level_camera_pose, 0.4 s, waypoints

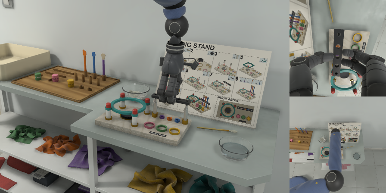R 108 413 936, 0 100 0, -41 0 -91, 21, tips 0 -23 158, 15 20 159, -15 20 159. Base. Camera 518, 1 40 92, 100 -3 0
R527603484500600500459500409021t500500500i500500500m500500500 B500500500

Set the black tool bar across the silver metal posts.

R527604484500600500459500409018t500501501i500499500m500499500
